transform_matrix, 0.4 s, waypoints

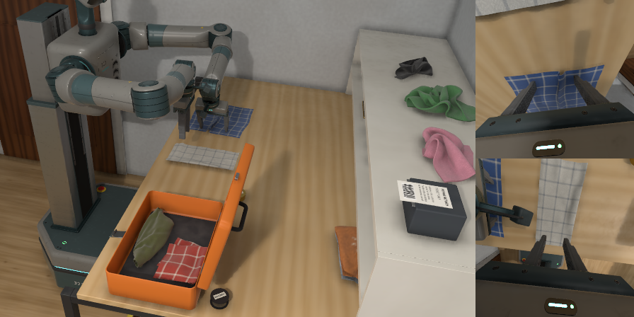R 454 -94 107, 0 0 -100, -1 -100 0, 44. L 526 119 18, 0 41 -91, -100 0 0, 99. Base. Camera 876 -1581 1068, -11 81 -57, 98 18 6
right matrix: 1.000 -0.007 -0.001 0.454 -0.007 -1.000 0.002 -0.094 -0.001 -0.002 -1.000 0.107; gripper: 0.044
left matrix: -0.003 -1.000 0.001 0.526 -0.913 0.003 0.408 0.119 -0.408 0.000 -0.913 0.018; gripper: 0.099
base: 0.000 0.000 0.000

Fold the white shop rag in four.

right matrix: 1.000 0.002 -0.002 0.447 0.002 -1.000 0.002 -0.069 -0.002 -0.002 -1.000 0.106
left matrix: 0.150 -0.989 -0.014 0.542 -0.922 -0.144 0.359 0.134 -0.357 -0.041 -0.933 0.039; gripper: 0.059
